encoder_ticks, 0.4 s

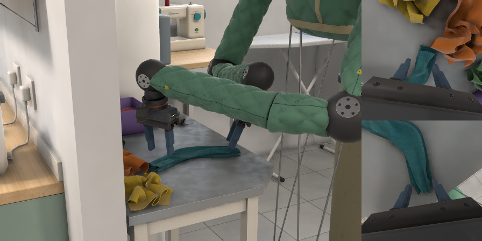R joints 14 25 -68 123 0 -106 95, 428 -4 42, 33 -16 -93, -45 -89 0, 54. L joints 33 22 -55 98 46 -100 84, 661 8 65, -11 -6 -99, 48 -88 0, 56. Torso joints 892. Base. Camera 1179 1256 560, -40 -87 -30, -90 43 -2
2204,2334,1276,3447,2053,842,3126,54,2426,2293,1420,3157,2573,913,3008,56,892,0,0,2048

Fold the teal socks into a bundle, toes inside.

2215,2329,1193,3423,1898,832,3161,50,2427,2336,1440,3191,2585,903,2993,56,892,0,0,2048
